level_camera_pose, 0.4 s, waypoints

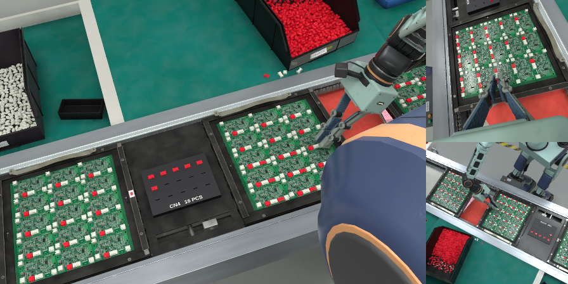R 206 838 668, -48 86 -16, -31 0 95, 8. Base. Camera 898, -4 78 62, 100 6 0
R552710417452586484469500595008 B500500500

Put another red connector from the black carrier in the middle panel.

R552710417453587485469500595006
